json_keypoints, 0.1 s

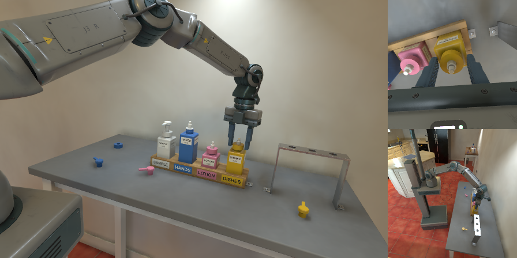R 558 -442 136, -1 1 -100, -45 -89 0, 47. Base. Camera -173 -339 367, 96 7 -26, 9 -99 8
{"arm": {"points": [558.7, -443.2, 256.3, 572.8, -412.6, 136.4, 542.4, -472.2, 136.3]}, "base": [0.0, 0.0, 0.000]}

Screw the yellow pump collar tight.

{"arm": {"points": [557.4, -444.4, 255.9, 559.6, -410.3, 136.1, 553.5, -477.0, 135.7]}}
